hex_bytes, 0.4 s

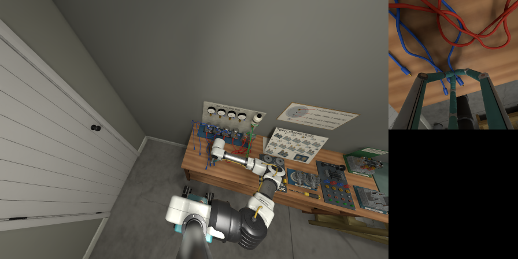R 170 1142 349, -1 100 -10, 45 -8 -89, 1, tips 0 -5 199, 10 5 201, -5 2 201. Base. Camera 1183, 0 86 51, 100 0 0

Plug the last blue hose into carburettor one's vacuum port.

8B38966888087ED88DC068008627C178F7B77A48767BA7A3800800800
